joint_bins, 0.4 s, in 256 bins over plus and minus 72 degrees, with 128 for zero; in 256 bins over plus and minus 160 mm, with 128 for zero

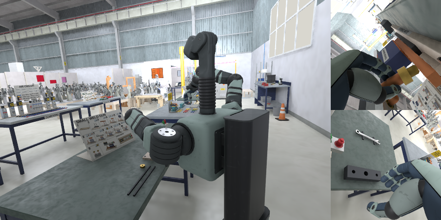R joints 160 53 42 89 74 -13 -51, 508 -409 314, 1 -1 -100, 98 -20 1, 40, tips 12 13 104, 18 66 105, 4 66 105, -10 67 102. L joints 102 -7 54 115 48 89 -87, 481 -80 91, 98 17 -13, -18 98 -3, 13, tips 14 -25 104, 20 -50 106, 5 -51 105, -8 -36 47. Torso joints 719. Base. Camera -340 565 518, 74 -65 -19, -67 -74 -6

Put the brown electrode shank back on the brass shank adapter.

128 128 128 128 128 128 128 129 128 128 128 128 128 128 128 128 128 128 128 128 132 126 124 127 126 126 133 0 128 128 128 128 128 128 128 128 128 128 128 128 128 128 128 128
